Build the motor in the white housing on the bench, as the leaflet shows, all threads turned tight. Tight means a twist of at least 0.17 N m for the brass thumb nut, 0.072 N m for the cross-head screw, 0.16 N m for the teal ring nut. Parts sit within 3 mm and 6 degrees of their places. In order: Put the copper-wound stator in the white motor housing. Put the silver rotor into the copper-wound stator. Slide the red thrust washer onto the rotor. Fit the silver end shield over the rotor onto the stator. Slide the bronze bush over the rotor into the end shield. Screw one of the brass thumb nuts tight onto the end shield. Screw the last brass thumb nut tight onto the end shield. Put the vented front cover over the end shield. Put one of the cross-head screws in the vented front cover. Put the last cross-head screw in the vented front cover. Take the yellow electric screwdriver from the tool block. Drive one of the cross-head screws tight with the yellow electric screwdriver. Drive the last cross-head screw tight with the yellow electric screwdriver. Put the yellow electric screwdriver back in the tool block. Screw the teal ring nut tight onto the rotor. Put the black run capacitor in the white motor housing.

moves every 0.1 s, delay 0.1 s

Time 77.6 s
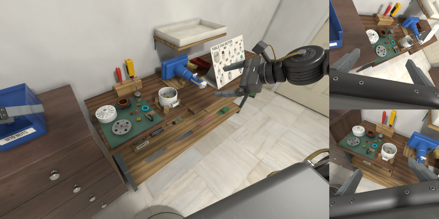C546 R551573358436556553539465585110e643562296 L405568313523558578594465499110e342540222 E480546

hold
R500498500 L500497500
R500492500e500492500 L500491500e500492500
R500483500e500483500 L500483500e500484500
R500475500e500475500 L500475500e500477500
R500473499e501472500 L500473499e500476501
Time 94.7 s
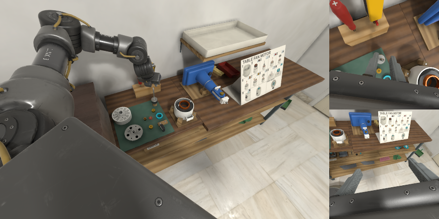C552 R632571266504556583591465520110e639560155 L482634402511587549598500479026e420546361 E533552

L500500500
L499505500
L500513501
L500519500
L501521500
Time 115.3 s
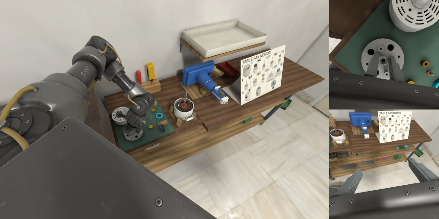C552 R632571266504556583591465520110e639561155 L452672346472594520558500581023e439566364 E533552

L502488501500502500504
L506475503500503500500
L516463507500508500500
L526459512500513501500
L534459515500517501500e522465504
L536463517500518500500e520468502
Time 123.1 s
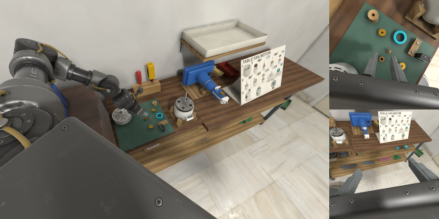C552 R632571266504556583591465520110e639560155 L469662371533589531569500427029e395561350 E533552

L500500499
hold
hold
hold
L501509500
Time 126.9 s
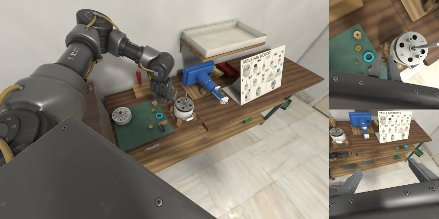C552 R632572266504556583591465520110e639560155 L506637375514589543595500470014e447546365 E533552

L543465504500482501500e566455482
L536472502500485500500e549469483
L526482502500489500500e534481486
L513492502e520489491
Le509496496
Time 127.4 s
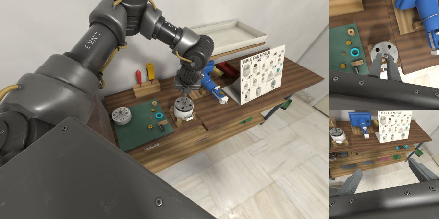C552 R632571266504556583591465520110e638560155 L524622377501589545600500497014e474529359 E533552

hold
L499500500
hold
L501501503
L504504509500500499500
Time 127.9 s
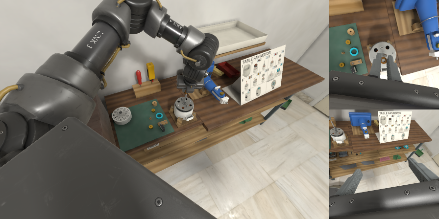C552 R632571266504556583591465520110e639560155 L526622377500589545600500498014e476528357 E533552

L504506511
L502508507
L500509502
L500511500
L500517500
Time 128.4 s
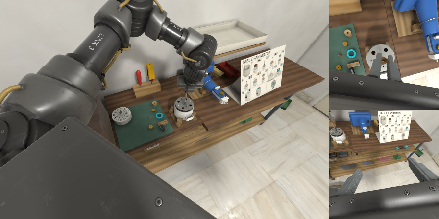C552 R632571266504556583591465520110e639560155 L527625380501589545600500498014e476530358 E533552

L500526500
L500534500
L500536500
L500532500
L500524499
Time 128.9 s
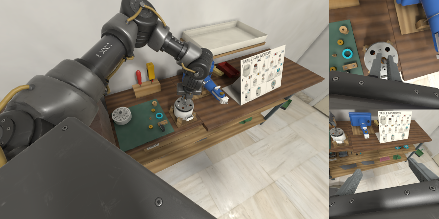C552 R632571266504556583591465520110e639560155 L527637380501589545600500499014e479540359 E533552

L500513499
L499506499
L499502500
L500501500
hold
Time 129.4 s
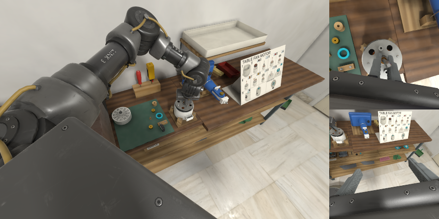C552 R632571266504556583591465520110e639560155 L527644380501589545600500498014e479545359 E533552

L501501500499500500500
hold
L500500501
L499501501
L499503500
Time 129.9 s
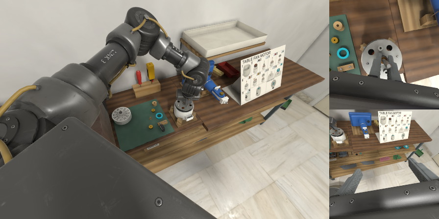C552 R632571266504556583591465520110e639560155 L527644380501590544600500498014e480545359 E533552

L500504500
L500503500
hold
hold
L500500499500500500511
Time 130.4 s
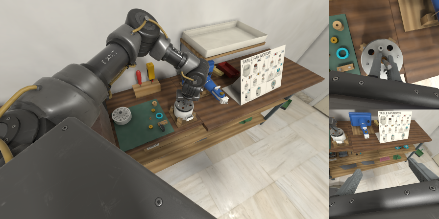C552 R632571266504556583591465520110e639560155 L527646380501590544600500498014e479546359 E533552

hold
L500500500
hold
L500498500
L500487500e500487499
L499472500
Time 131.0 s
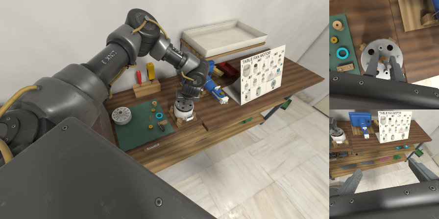C552 R632571266504556583591465520110e639560155 L527645380501590544600500498025e480546359 E533552

L499456500500499500500
L497447500499498499500
L495443501499496498500
L490445502497493497500
L479461503494485494500e470473501
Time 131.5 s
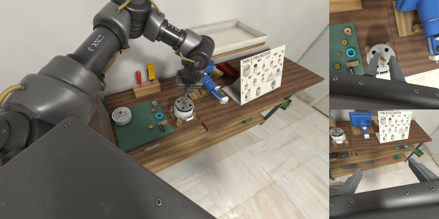C552 R632572266504556583591465520110e639560155 L526623380501590544600497502025e475532359 E533552

L468482505491478491510
L461510506489473490500
L460531506489471490500
L460545506489471492500
L462546506489471492500
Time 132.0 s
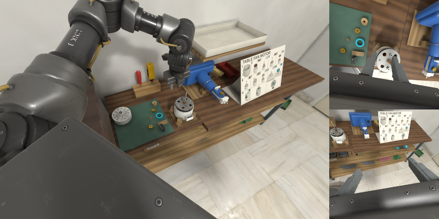C552 R632571266504556583591465520110e639560155 L510622382501596529590487542035e457529362 E533552

L463545505489471493500
L463544505489471494500e468531504
L461545505489471496500e472529501
L461545505489471497500
L464547504490472498500
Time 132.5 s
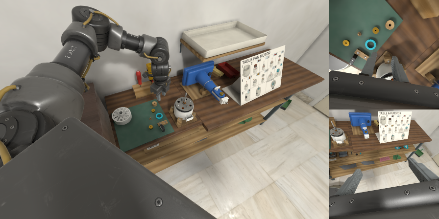C552 R632572266504556583591465520110e639560155 L494643385500599513562490578035e441545365 E533552

L469544505492475498500
L478540503494483499500
L487530501497490500500
L496516500
L499506500
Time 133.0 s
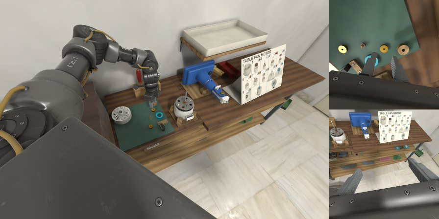C552 R632570266504556583591465520110e639558155 L480662386500600500530500596035e435558364 E533552

L500500500500500500500
hold
hold
L500509500
L501519500
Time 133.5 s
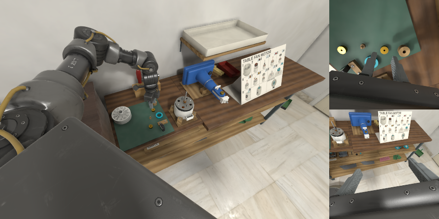C552 R632570266504556583591465520110e639558155 L480663386500600500529500596035e435559364 E533552

L500525500
L500524500
L500521500
L500517500
L500509500
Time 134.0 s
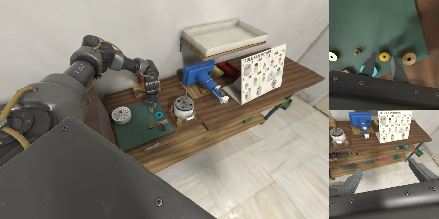C552 R632570266504556583591465520110e639558155 L480674386500600500529500596035e437565364 E533552

hold
L500500500
L500500500500500500465
hold
hold
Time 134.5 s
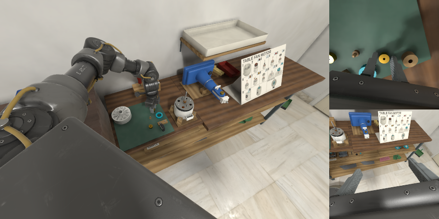C552 R632570266504556583591465520110e639558155 L480675387500600500529500596031e438567364 E533552

hold
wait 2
L500487500
L501473500
L503456500500498500500
L505448499500497500500e491468502
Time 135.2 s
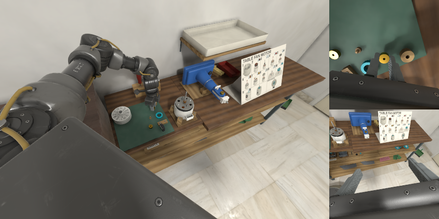C552 R632570266504556583591465520110e639558155 L480669386500600500529500596022e437564364 E533552

L509443499500494500500e495465502
L514444499500491500500e501466501
L522448498499486500500
L531452498499481500500
L539460497499475501500e533477501
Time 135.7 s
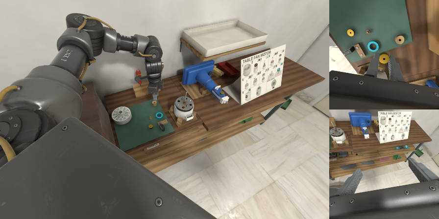C552 R632570266504556583591465520110e639559155 L487643386501600500514500599022e435550365 E533552

L546465497500471501500e541475500
L550469496500469500500e548472497
L551469496500468500500e546475495
L550470496500468500500e548477492
L549471496500468500500e547481490
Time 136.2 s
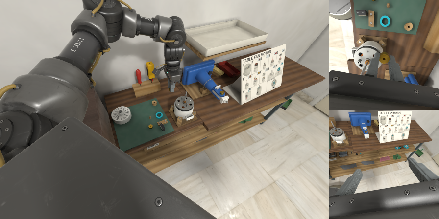C552 R632570266504556583591465520110e639558155 L509626384500600500465500594022e454537364 E533552

L551475497500467500500e550482486
L550483497500468500500e550491485
L543507497500473500500e545509488
L532532497501480500500e535527493
L518551499500488500500e521536498
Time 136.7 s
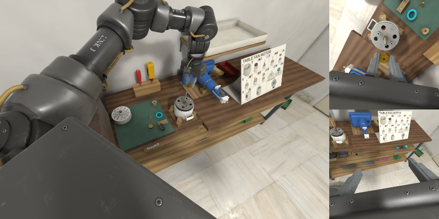C552 R632570266504556583591465520110e639558155 L532620383499600499424500565022e478532358 E533552

L509554501500493499500
L502546501
L500533500
L500517499
hold
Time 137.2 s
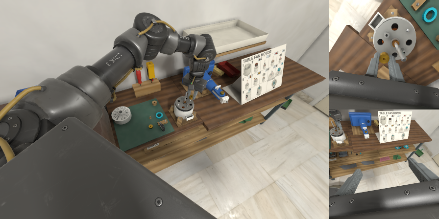C552 R632570266504556583591465520110e639558155 L536642382500600499419500558022e486548357 E533552

hold
hold
hold
hold
L499503500
L499506500
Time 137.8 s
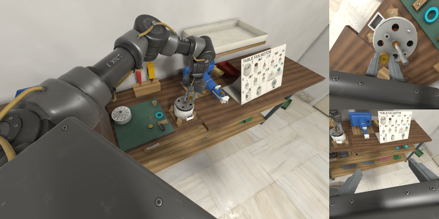C552 R632570266504556583591465520110e639558155 L536642382500600499419500558022e486549357 E533552

L499509501
L500507501
L500504500
hold
hold
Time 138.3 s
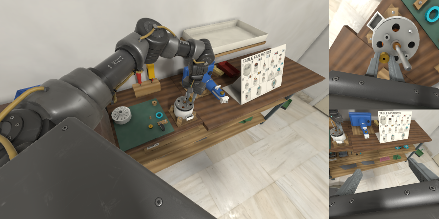C552 R632570266504556583591465520110e639558155 L536645382500600500419500559022e486551357 E533552

hold
hold
L500501500501523500500
L500501500500545500500
L500501500500559500500
L500501500500561500500
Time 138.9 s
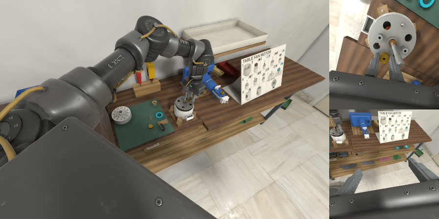C552 R632570266504556583591465520110e639558155 L536645383500600500446500584022e486550357 E533552

L500501500500561500500e502496499
L500501500500561500500e500502501
L500501500500561500500e500504500
L499501500500561500500e500501500
L499501500500561500500e500501500
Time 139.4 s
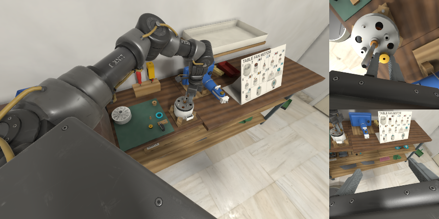C552 R632570266504556583591465520110e639559155 L536646382500600500543500590022e487548356 E533552

L499501500500561500500e500500500
L499501500500561500500e500499500
L499501500500561500500e501499499
L499501500500561500500e500500500
L499501500500561500500e499501501
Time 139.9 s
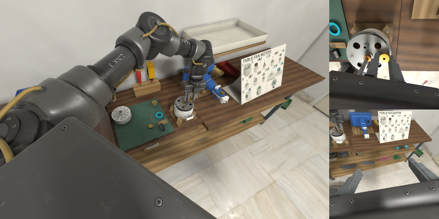C552 R632570266504556583591465520110e639558155 L536645382500600500600500510022e487547356 E533552

L499501500500561500500e499501501
L499501500500561500500e499500501
L500501500500561500500e500500501
L500501500500561500500e499502501
L500501500500561500500e499502501
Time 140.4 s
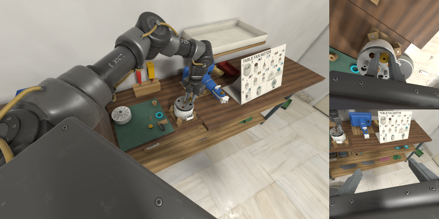C552 R632570266504556583591465520110e639559155 L536645382500600500560500420022e487547356 E533552

L500501500500561500500e500499500
L500501500500561500500e500499500
L500501500500561500500e499501501
L500501500500562500500e499503500
L500501500500562500500
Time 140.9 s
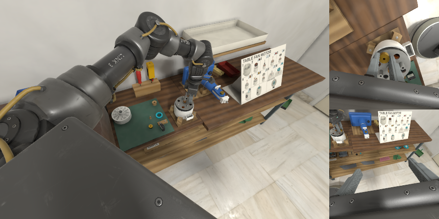C552 R632570266504556583591465520110e639559155 L536645382500600501464501407022e487547356 E533552

L500501500500561500500
L500501500500557500500
L500501500500538500500
L500501500500517501500
hold
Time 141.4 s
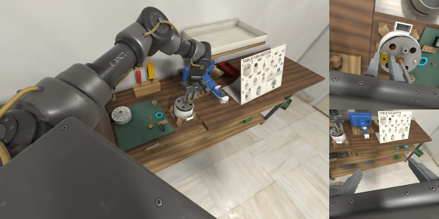C552 R632570266504556583591465520110e639559155 L536646383501600500406501466022e488544356 E533552

hold
hold
L500501500500500500510
L500501500500500500507
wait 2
L500500500500486500500
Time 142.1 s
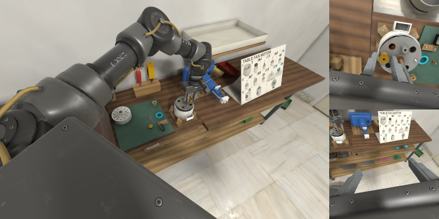C552 R632570266504556583591465520110e639559155 L536646382500600501406500467029e489544355 E533552

L500499500499464500500
L500499500499446500500
L499499500500439500500
L500500500501438500500
L500499500500438500500
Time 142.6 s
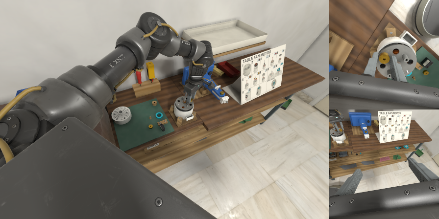C552 R632570266504556583591465520110e639559155 L536646382500600500441500419029e487548356 E533552

L500500500500438500500
L500499500500438500500
L500500500500438500500
L500500500500438500500e499506501
L499501500500438500500e499502501
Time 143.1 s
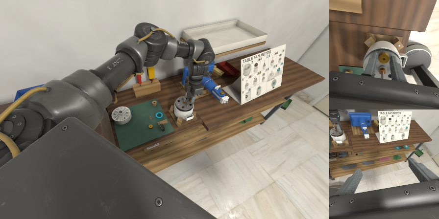C552 R632570266504556583591465520110e639559155 L536645382500600500540500408029e485554357 E533552

L500500500500438500500e500497500
L500499500500438500500
L500499500500438500500e501499501
L499500500500438500500e500499501
L500500500500438500500e500498500
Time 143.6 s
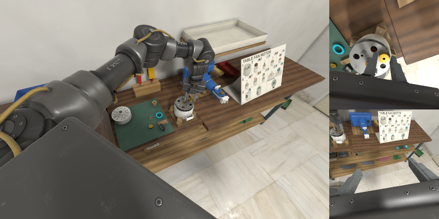C552 R632570266504556583591465520110e639559155 L536645382500600500599500489029e485555357 E533552

L500500500500438500500e501502501
L500500500500437500500e500501500
L500499500500438500500e501498500
L500500499500437500500e501498500
L500500500500438500500e502499500
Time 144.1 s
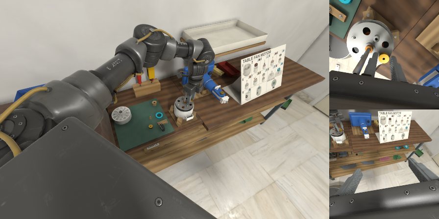C552 R632570266504556583591465520110e639559155 L536646382500600500560499580029e485555357 E533552

L499500500500438500500e501500501
L499500500499438500500e500502500
L499501499499438500500e500502500
L500500500500437500500e501501500
L500499500500438500500e500497500
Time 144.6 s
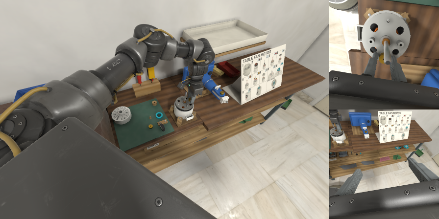C552 R632570266504556583591465520110e639559155 L536645382500600500461500592029e485555357 E533552

L500500500500450500500
L500500500500472500500
hold
hold
L500499500500500500471
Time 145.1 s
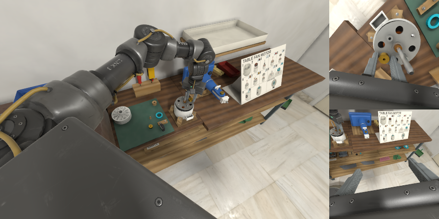C552 R632570266504556583591465520110e639559155 L536645382500600500412500548029e485555357 E533552

hold
hold
L500500500
hold
hold
L500500500500512500500
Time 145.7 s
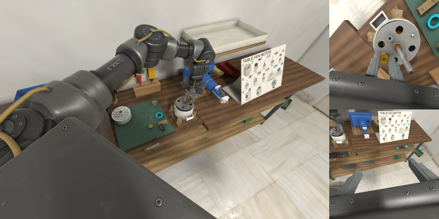C552 R632570266504556583591465520110e639559155 L536645382500600500412500548022e485555357 E533552

L500500500500534500500
L500500500500551500500e503486499
L500500500500558500500
L500500500500560500500
L500500500500560500500
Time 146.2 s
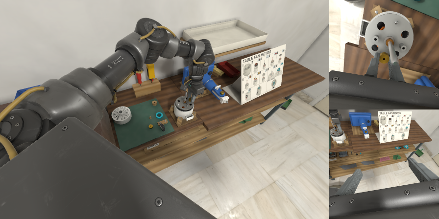C552 R632570266504556583591465520110e639559155 L536645382500600500461500592022e486551357 E533552

L500500500500560500500
L500500500500559500500e501496500
L500500500500560500500e500499500
L500500500500559500500e499501501
L500500500500560500500e500501500
